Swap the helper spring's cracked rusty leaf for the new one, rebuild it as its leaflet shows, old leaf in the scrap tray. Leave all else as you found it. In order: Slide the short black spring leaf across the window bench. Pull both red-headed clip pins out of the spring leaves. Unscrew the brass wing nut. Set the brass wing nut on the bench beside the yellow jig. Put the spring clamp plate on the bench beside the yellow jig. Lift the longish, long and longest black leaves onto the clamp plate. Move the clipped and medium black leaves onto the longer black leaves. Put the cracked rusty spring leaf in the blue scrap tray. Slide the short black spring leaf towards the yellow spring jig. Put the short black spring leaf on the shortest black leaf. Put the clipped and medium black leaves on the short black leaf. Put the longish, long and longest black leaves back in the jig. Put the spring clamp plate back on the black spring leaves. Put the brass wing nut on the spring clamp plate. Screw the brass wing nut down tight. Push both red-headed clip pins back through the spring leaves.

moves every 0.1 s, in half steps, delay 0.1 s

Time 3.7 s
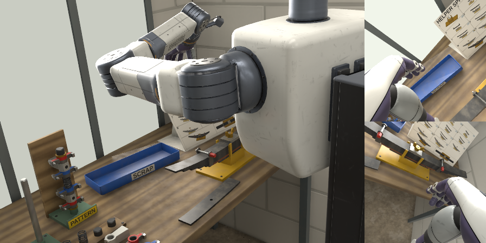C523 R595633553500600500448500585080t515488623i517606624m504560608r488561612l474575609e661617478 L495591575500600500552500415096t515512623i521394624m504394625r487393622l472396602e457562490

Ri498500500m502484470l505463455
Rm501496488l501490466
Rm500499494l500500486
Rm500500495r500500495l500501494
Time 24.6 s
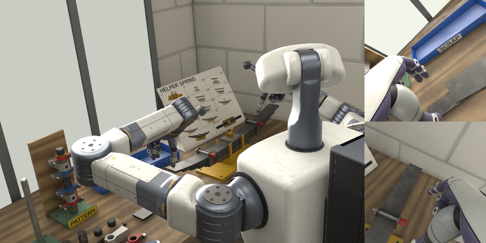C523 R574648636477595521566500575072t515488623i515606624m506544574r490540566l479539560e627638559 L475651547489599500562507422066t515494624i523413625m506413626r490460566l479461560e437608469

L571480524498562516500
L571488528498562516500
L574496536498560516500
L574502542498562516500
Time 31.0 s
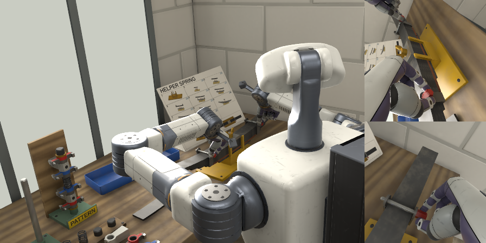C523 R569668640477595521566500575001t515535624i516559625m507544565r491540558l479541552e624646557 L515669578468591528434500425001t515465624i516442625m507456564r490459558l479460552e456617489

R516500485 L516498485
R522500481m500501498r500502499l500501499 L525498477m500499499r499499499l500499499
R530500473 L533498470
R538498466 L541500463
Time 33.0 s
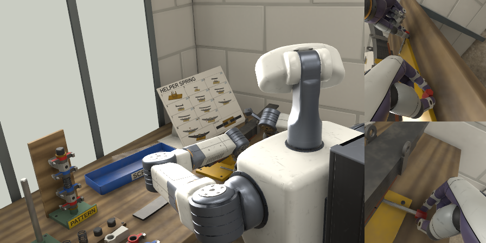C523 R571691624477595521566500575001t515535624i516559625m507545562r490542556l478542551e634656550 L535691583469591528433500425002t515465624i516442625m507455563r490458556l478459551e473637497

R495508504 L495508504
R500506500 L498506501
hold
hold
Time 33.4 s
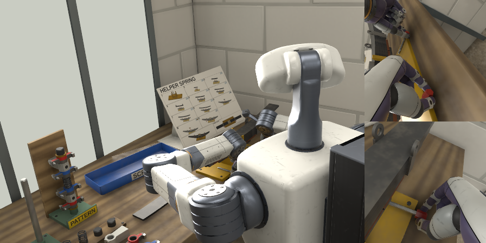C523 R570693625477595521566500575001t515535624i516559625m507545562r490542556l478542551e633657550 L534693585469591528433500425002t515465624i516442625m507455563r490458556l478459551e473638497

hold
Rt501510497i501490497 Lt502489497i502511497
Rt500502500i500498500 Lt500498500i500502500
Rt500498500i500502500 Lt500502500i500498500
Rt500496500i500503500 Lt500504499i500497499
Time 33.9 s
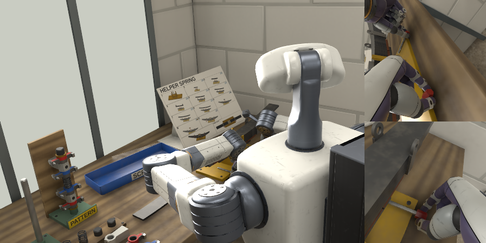C523 R570693625477595521566500575003t515534624i516560626m507545562r490542556l478542551e633657550 L534693584469591528433500425003t515466625i516441626m507455563r490458556l478459551e473638497

Rt500492499i500508499m500500502r500499501l500499501 Lt500507499i499492499m500500502r500501501l500501501
Rt500491500i499509500r500497503 Lt500510500i499489500m500499504r500503503l501502503
Ri499506500m500500505r500499506l501498505 Lt500506500i499492500m500501505r500501506l501502505
Rm500500506r500499505l500499504 Li500497500m500502507r500500505
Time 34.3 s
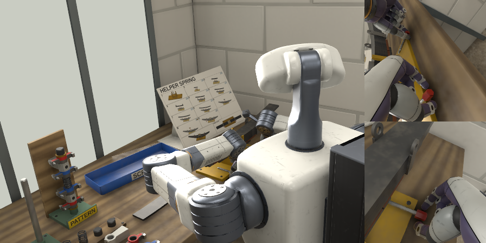C523 R570693625477595521566500575017t515525624i515569626m507545565r490540559l478540553e633657550 L534693584469591528433500425018t515476624i515430625m507455566r490460559l479461554e473638497

Rm500500506l501499506 Lr500501503
Rr500500502 Lm499500502r500500502l500500502
Rr500500502l501499503 Lm499500502r500500502
Rm500500502r500500502 Lm500500502r500500502l500500502
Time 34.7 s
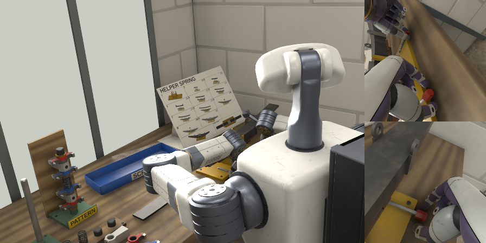C523 R570693625477595521566500575018t515524624i515569626m507545571r490540564l479539559e634657550 L534693584469591528433500425017t515476624i515430625m506456572r490460564l478461557e473638497

R500496500r500500502l500500501 L502498499r500500502
R503488497 L503490497m500500502r500500502l501500502
R507474495m499500502 L508478493
R510458492 L513464489
R512444487499494498500m500499501r500500501e520472503 L516454485
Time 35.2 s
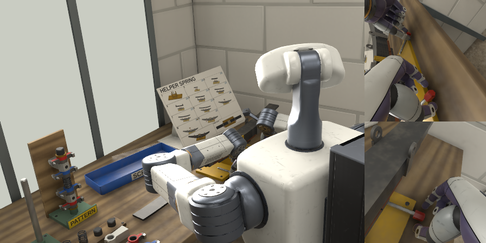C523 R570690624477595521566500575018t515524624i515569626m506544573r490540565l479539559e634656550 L535691584469591528433500425017t515476624i515430625m506457574r490460566l479461559e473637497

R512434482501484497500m500499501 L517448483500498500500
R511430479504470494500 L512444480500494500500
R508424476508454493500 L502442473499486496500e487464499
R505420474509444490500 L486440465499476492500
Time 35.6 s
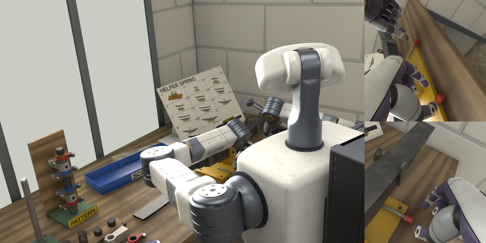C523 R573676620476595519554497584017t515524624i515569626m506543574r490540566l479539559e643647549 L538679580468591527435500424017t515476624i515430625m506457574r490460566l479461560e472630498

R501420474509440490500 L469440454500464489500
R489430476509438490500 L458440448501454487500
R469446482509436490500 L453438445501450485500
R448468488509438490500 L452440448501450485500
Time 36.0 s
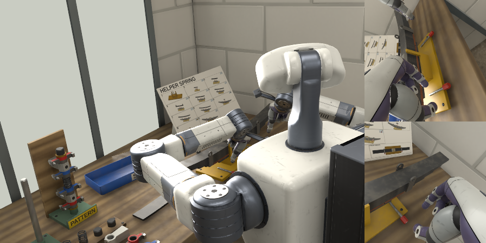C523 R572660615476596515513488598017t515524624i515569626m506543574r490540566l479539559e652640546 L531666569470593520459506409017t515476624i515430625m506457574r490460566l479461560e464625494

R431484495510438487500 L449442451501448485500
R420494499511438489500e467504521 L445450459498446484500
R416494498509438490500 L440458467498444484500
R418496498509440490500 L437466477500442483500e480484488
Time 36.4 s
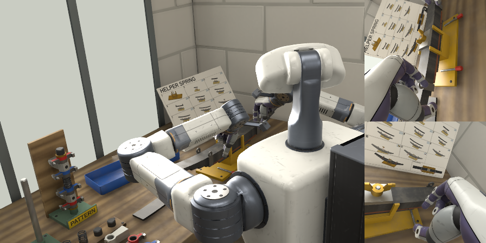C523 R557657614478597512468482593017t515524624i515569626m506543574r490540566l479539559e645641550 L521655559476597510496509401017t515476624i515430625m506457574r490460566l479461560e458622490

R419496497509440490500 L434470485500442483500e480486488
R428496498510446492500 L433472487500442483500e478468483
R446496499508460493500 L432472486499440481500e477442479
R468500500505476496500 L432472486500442483500e477426475
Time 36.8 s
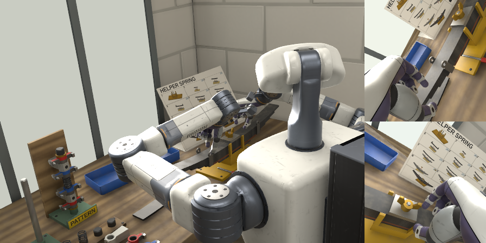C523 R541656613481598509433480571017t515524624i515569626m506543574r490540566l479539559e635642555 L508649555487599503538507408017t515476624i515430625m506457574r490460566l479461560e453616487

R487500499502488499500 L434472485500444483500e480444476
L444476488501450485500e485452478
R500500500 L458484493500464489500e491458482
L473490496500478494500e495466487
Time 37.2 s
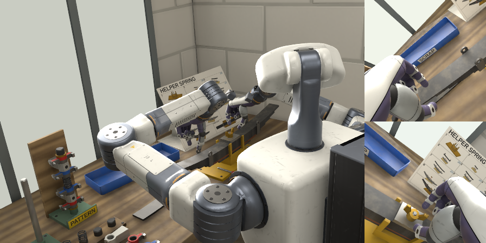C523 R539656613481598509427480565017t515524624i515569626m506543574r490540566l479539559e634642555 L496644552498600500570501428017t515476624i515430625m506457574r490460566l479461560e449605482

L489494498499490498500e498486494
L497498499e502494499
hold
hold
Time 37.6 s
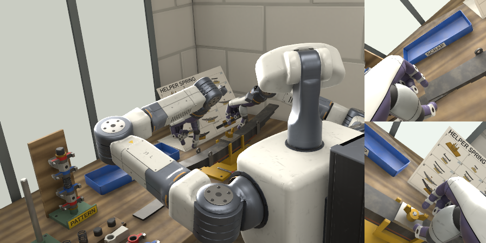C523 R539656613481598509427480565017t515524624i515569626m506543574r490540566l479539559e634642556 L493643552500600500575500434017t515476624i515430625m506457574r490460566l479461560e449603481

hold
Rt509505501i500504501m500500502
Rt535521495i500528499m499507526r500499511l500500502
Rt549541480i506557485m497545550r497516541l498504524
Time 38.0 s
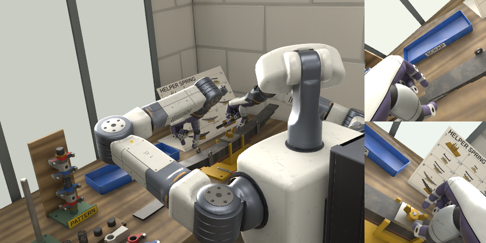C523 R539656613481598509427480565016t529530625i515578627m506543582r490539569l479539560e634642556 L493643552500600500575500433017t515476624i515430625m506457574r490460566l479461560e449602481

Rt540555464i507558477m498590536r493564551l489533544
Rt507559456i509542475m499599498r493597522l484571530
Rt490541468i507518485m501564477r495585488l485576500
Rt490519484i504506494m501515490r500534485l490541489
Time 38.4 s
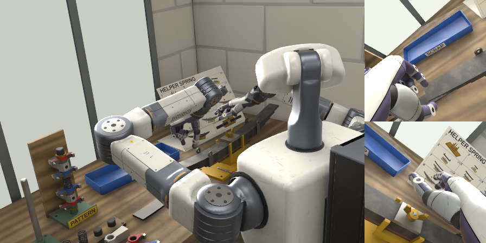C523 R539656613481598509427480565031t563597579i525640601m504647609r483631610l463604600e633642555 L493643552500600500575500433017t515476624i515430625m506457574r490460566l479461560e449603481

Rt494505497i499496505r500508493l498511493
Rt498490508i492468523m499467517r501485510l499498501
Rt491475513i490434528m500420506r503441514l503469512
Rt481462510i494425518m501409472r506409485l512433498
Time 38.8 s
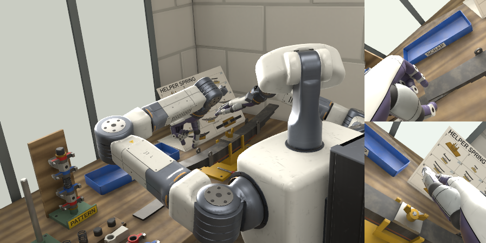C523 R539656613481598509427480565001t554591585i518608623m504607625r484614617l462607598e634642556 L493643552500600500575500433017t515476624i515430625m506457574r490460566l479461560e449603481

Rt469455497i499444503m502437455r506425453l515431469
Rt475467495i501473497m502478462l507459460
Rt486482495i500492498r501494477l505489472
Rt493494497i500498499m500499493r500499493l503500489
